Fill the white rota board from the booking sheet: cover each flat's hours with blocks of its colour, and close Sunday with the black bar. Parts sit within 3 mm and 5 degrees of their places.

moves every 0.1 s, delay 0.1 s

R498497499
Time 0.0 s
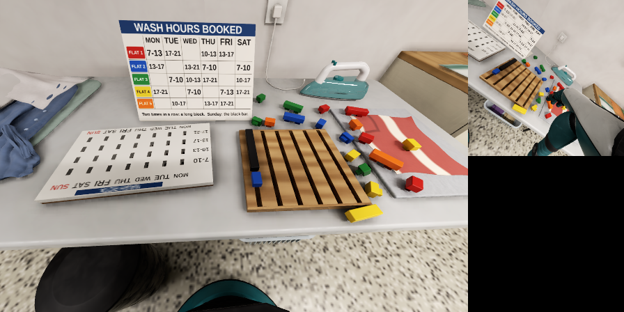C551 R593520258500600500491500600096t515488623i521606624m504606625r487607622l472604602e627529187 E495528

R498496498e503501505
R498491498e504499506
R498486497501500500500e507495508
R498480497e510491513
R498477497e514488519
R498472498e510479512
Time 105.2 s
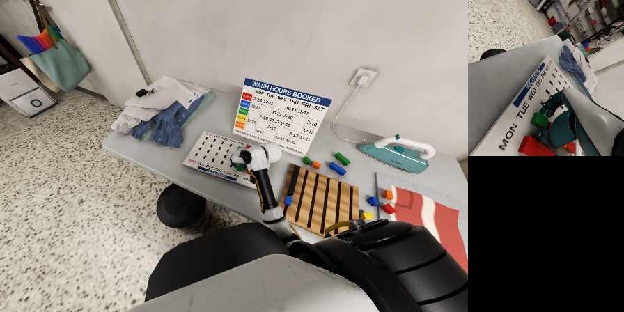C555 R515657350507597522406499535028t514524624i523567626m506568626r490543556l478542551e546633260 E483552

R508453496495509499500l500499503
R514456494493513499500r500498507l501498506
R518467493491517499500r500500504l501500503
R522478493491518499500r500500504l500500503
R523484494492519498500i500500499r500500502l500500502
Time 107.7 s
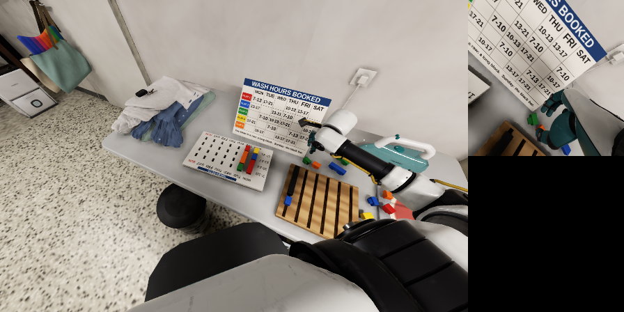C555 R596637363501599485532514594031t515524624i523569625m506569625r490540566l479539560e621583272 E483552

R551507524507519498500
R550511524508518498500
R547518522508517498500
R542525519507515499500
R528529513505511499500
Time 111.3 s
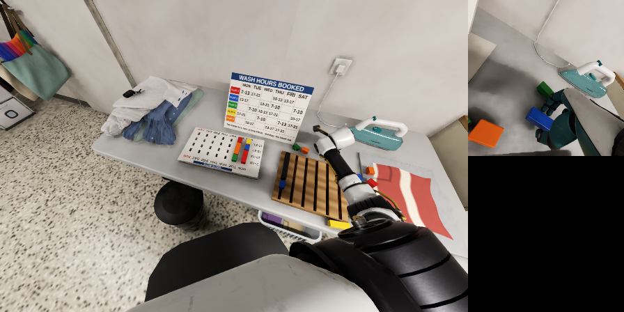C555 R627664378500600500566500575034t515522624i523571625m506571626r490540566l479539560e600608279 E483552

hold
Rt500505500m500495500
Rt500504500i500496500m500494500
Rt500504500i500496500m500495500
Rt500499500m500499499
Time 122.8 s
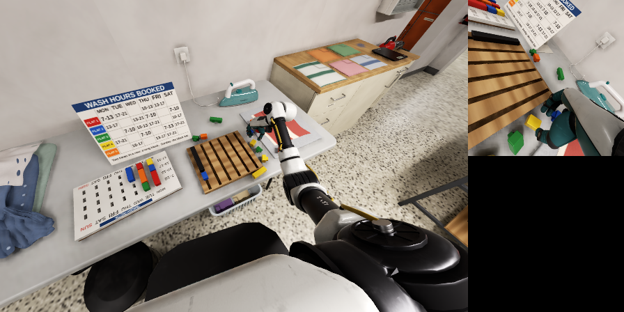C555 R534652392500600500416500555031t516524625i524569625m507569625r490540566l478539560e559613302 E483552

R497506499t499499499i500502500m500502500 B500500500
R495515498
R496521498t500499500
R498520499501500500500
R499516499
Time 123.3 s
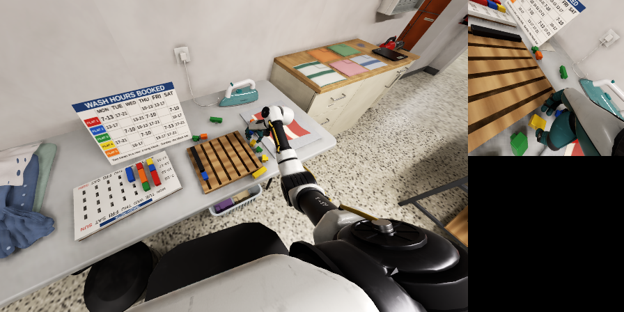C555 R533658392500600499416500555034t515523624i524571625m507571625r490540566l478539560e558614302 E483552

R499512498
hold
R500501498
R500498499
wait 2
Rt500506500i500496500m500495500
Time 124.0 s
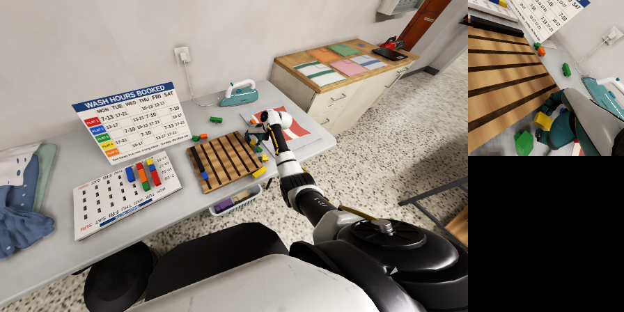C555 R533663392500600500416500555034t515522624i524571625m507571625r490540566l478539560e557615301 E483552

hold
Rm500495500
Rt500505500i500496500m500495500
Rt500504500m500495500
Rt500499500i500496500m500499500
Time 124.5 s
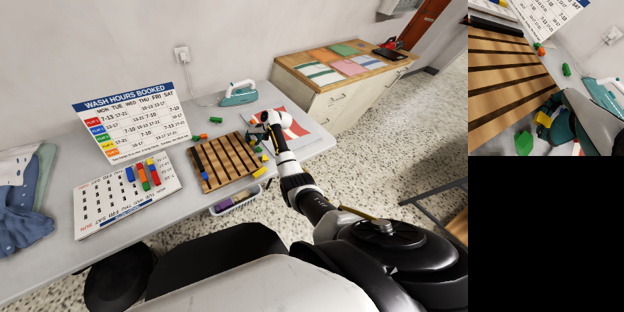C555 R533663392500600500416500555022t515529625i524566625m507565626r490540566l478539560e557615301 E483552

Rt500502499i500501500m500499499
Rt500509497i500498499m500496498r500500499l501501499
Rt501516496i499496499m499493498r500500497l501500497
Rt501519495i499492498m499491497
Rt501517495r500500497l501500497
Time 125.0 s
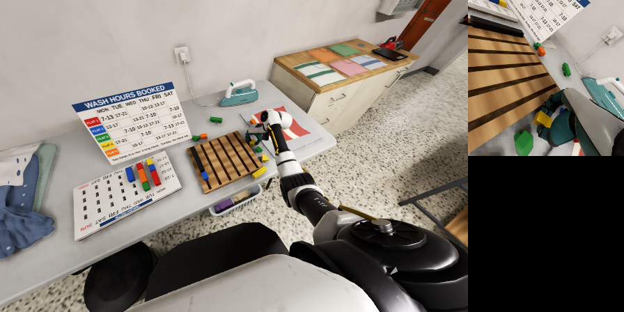C555 R533663392500600500416500555020t516530624i524566625m506565626r490540564l479539558e557615301 E483552

R499496499m500490496r500500497l501500497
R499487499
R498476498500499500500r500500497l500500498
R491467490500497502500
R482465480500495504500r500501497l500501498
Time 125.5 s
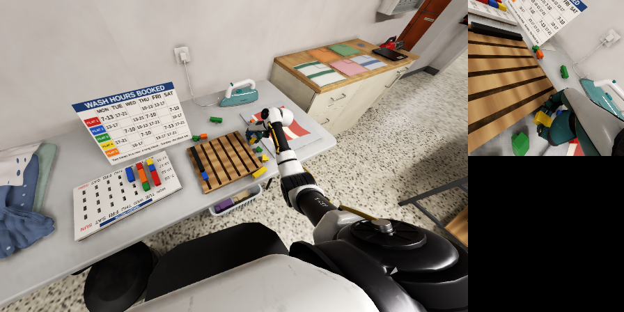C555 R533657391500600500416500554019t516531624i524565625m507564625r490540560l479539554e557614301 E483552

R473473469500492505500
R467483464499490507500
R463493461499489508500r500501498l500501499
R464497462498489508500
R469499467498490506500
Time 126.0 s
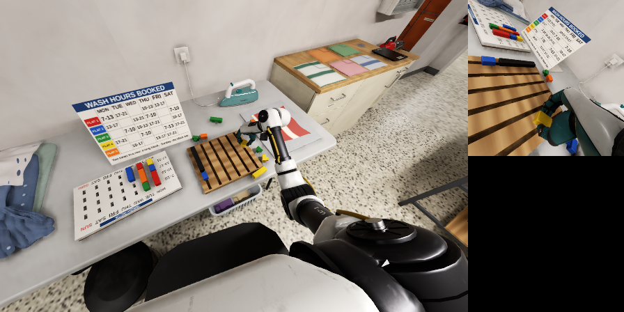C555 R519648376490599499409491541019t516531624i524565625m507564625r490541557l479541552e558620294 E483552

R477499475499493505500r499501499l500501499
R486500485499496503500
hold
hold
hold
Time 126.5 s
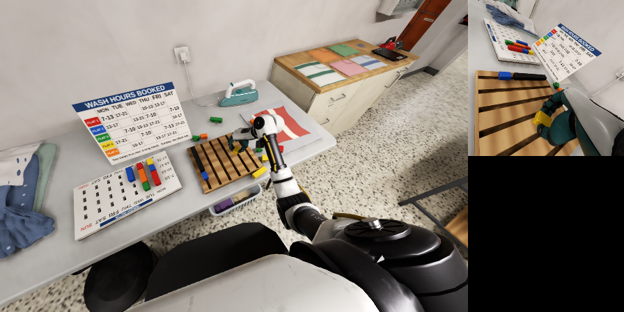C555 R511649367484599496407486533019t516531624i524565625m507564625r490542556l478542551e555624288 E483552

hold
B500500502
B500500509
B500500520
B500500531
B500500541
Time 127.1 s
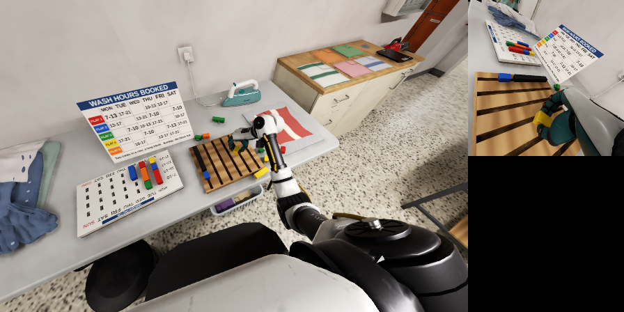C555 R511649367484599496407486533019t516531624i524565625m507564625r490542556l478542551e555624288 E483552

B500500550
B500500558
B500500566
B500500572
B500500576
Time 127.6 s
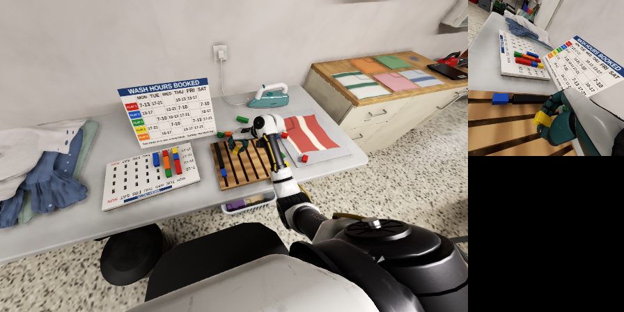C555 R511649367484599496407486533019t516531624i524565625m507564625r490542556l478542551e555624288 E483552

B500500579
B500500581
B500500581
B500500580
B500500577
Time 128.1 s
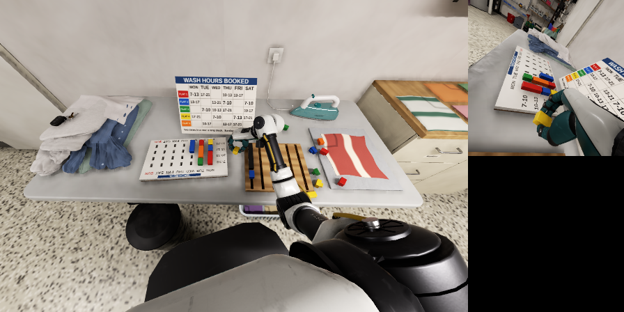C555 R511649367484599496407486533019t516531624i524565625m507564625r490542556l478542551e555624288 E483552

B500500574
B500500568
B500500560
B500500552
B500500544
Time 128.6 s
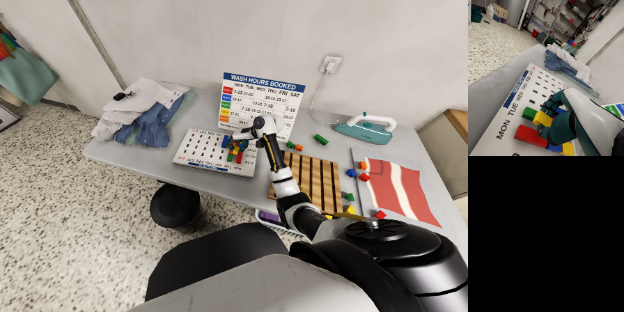C555 R511649367484599496407487533019t516531624i524565625m507564625r490542556l478542551e555624288 E483552

B500500534
B500500523
B500500512
hold
hold
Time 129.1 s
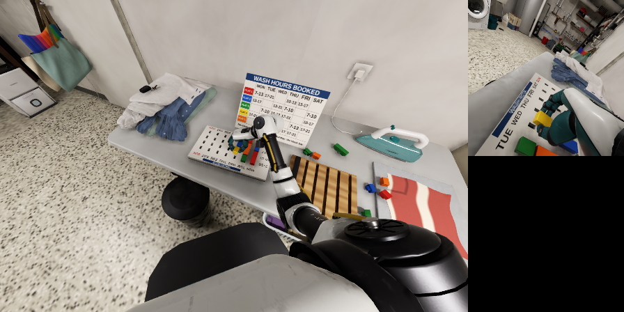C555 R511649367484599496407486533019t516531624i524565625m507564625r490542556l478542551e555624288 E483552

hold
hold
hold
R498500499501499501500
R496502499503497501500
R497504498503497501500
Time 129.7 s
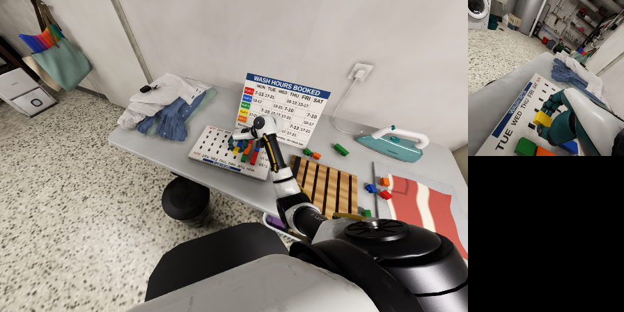C555 R511649367484599496407486533019t516531624i524565625m507564625r490542556l478542551e555624288 E483552

R497504498502498501500
R499504498
R499504499
R499505499
R499505499
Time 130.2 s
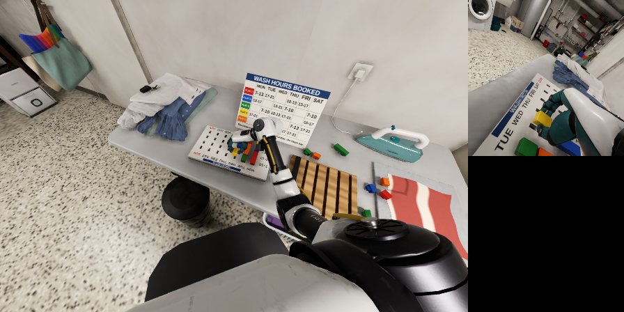C555 R510652367483598499406484530019t516531624i524565625m507564625r490542556l478542551e555624287 E483552

R499505499
R499504499
R499504499
R500504499
R500505499
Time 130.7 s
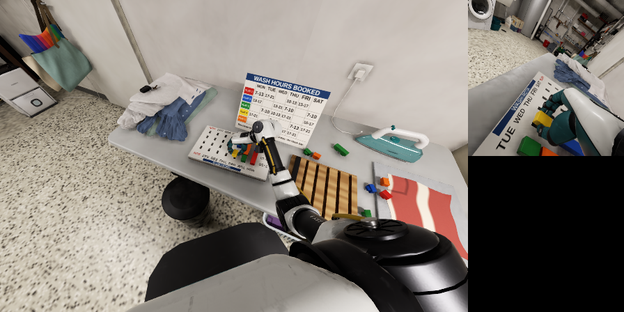C555 R509655367482598499406484530019t516531624i524565625m507564625r490542556l478542551e554625287 E483552

R499504499
R499503499
R501502499501500499500
R503500500501500497500
R502500500502500493500t501515495i499491497r500501500
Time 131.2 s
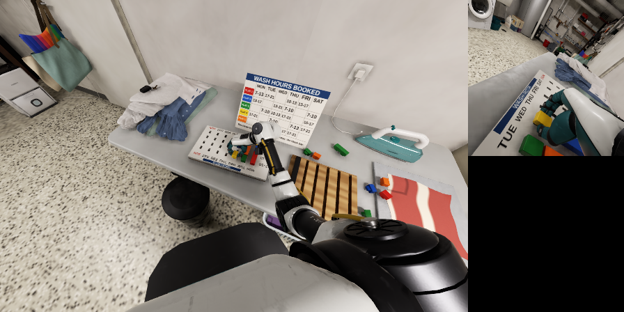C555 R509657367483598499406484530019t516531624i524565625m507564625r490542556l478542551e554625286 E483552

R498500500503500490500
R496501498503500488500
R497502498502500491500
R498503499501501494500
R498505499
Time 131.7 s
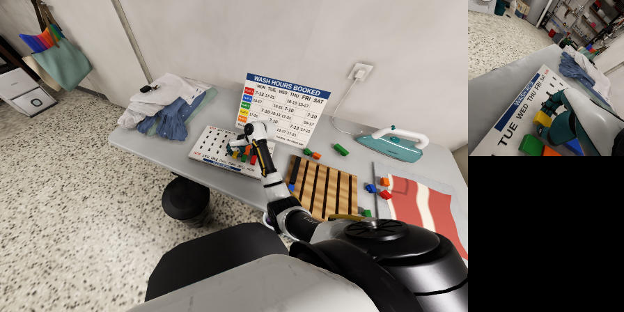C555 R510658367495600502405495529019t516531624i524565625m507564625r490543556l478542551e547626285 E483552

R499504499500500499500
R499502499
hold
hold
Rt500510498i499495499m499494498
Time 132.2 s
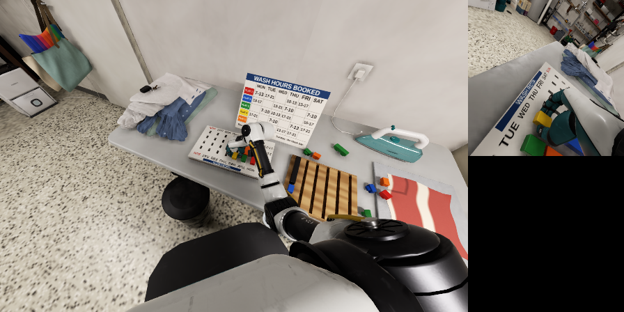C555 R509660367498600502404498529019t516530624i524565625m507564625r490543556l478542551e545626285 E483552

R500498499t500502500i500499500m500499500
Rt500499500i500502500m500502500
R500496499t500497500i500504500m500504500
R500487499t500496500
R503477500m500502500
R517470503i500499500m500502500r500499502l500499502
R534471506500499500500t500498500i500500501r500499504l500499503
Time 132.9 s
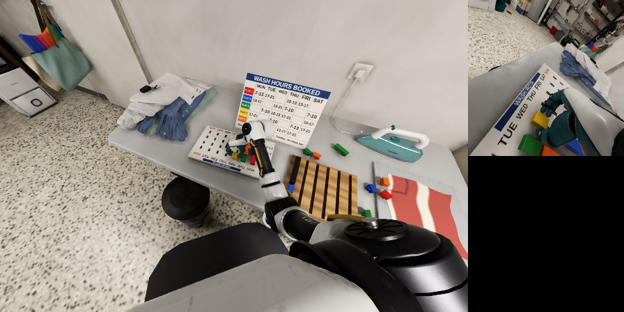C555 R510656367499600503404498530027t516526625i524569625m507568625r490543556l478542551e546625286 E483552

R548478508499498500500r500497505l501498506
R553487509t499499500i500501500r500499506l500499504
R555494510499498499500l500500503
R555498510499498499500r500501503l500500502
R555499510r500500502
